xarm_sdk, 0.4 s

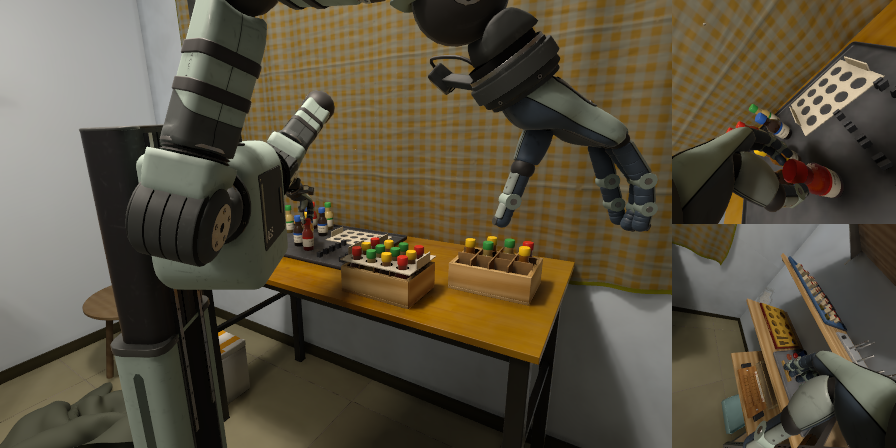R 470 -306 379, 0 0 -100, 100 0 0, 81, tips 13 -10 103, 18 89 104, 3 90 105, -11 90 102. L 56 689 118, 1 0 -100, -26 -97 -1, 34, tips 13 -16 104, 19 -63 105, 5 -62 105, -8 -34 55. Base. Camera 310 -656 472, -11 96 -27, 99 10 -4
right.set_servo_cartesian([470.1, -306.0, 379.4, -179.9, 0.0, 89.9])
right.set_gripper_position(850)
right.move_thumb(12.5, -10.3, 103.3)
right.move_index(17.8, 89.0, 104.3)
right.move_middle(3.3, 89.6, 105.3)
right.move_ring(-10.5, 89.9, 102.2)
left.set_servo_cartesian([55.9, 688.8, 118.3, -179.6, -0.6, -15.0])
left.set_gripper_position(360)
left.move_thumb(12.6, -15.9, 104.3)
left.move_index(19.5, -62.8, 104.9)
left.move_middle(5.1, -62.4, 104.9)
left.move_ring(-8.4, -33.7, 55.2)
base.move(0.0, 0.0, 0.0)

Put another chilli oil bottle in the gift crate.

right.set_servo_cartesian([470.0, -306.1, 379.2, -179.9, 0.0, 89.9])
left.set_servo_cartesian([55.3, 688.7, 110.9, -179.6, -0.5, -15.0])
left.set_gripper_position(265)
left.move_thumb(12.7, -20.9, 104.3)
left.move_index(19.5, -58.8, 104.9)
left.move_middle(5.1, -58.4, 105.0)
left.move_ring(-8.5, -33.6, 55.3)
base.move(-0.1, 0.0, 0.0)
